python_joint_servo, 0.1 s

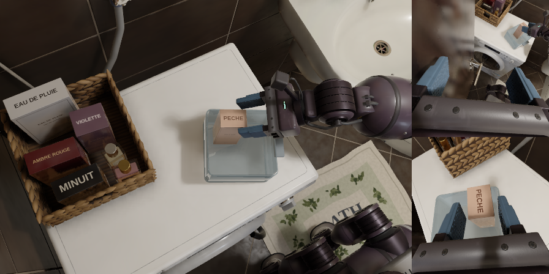R joints -36 18 38 125 -142 42 1, 265 -607 978, 78 -40 -49, -46 -89 0, 54. L joints 140 61 -109 143 41 -21 -88, 369 -34 1335, 37 -75 -55, -92 -40 -7, 94. Torso joints 309. Camera 527 -451 1643, -24 -22 -94, -87 49 11
right.servo_j([-0.635, 0.321, 0.672, 2.189, -2.478, 0.728, 0.010])
right.gripper.move(0.054)
left.servo_j([2.442, 1.060, -1.909, 2.500, 0.719, -0.366, -1.533])
left.gripper.move(0.094)
torso.move(0.309)

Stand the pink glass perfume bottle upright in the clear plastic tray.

right.servo_j([-0.611, 0.351, 0.712, 2.237, -2.482, 0.818, 0.060])
left.servo_j([2.441, 1.059, -1.910, 2.499, 0.719, -0.365, -1.534])
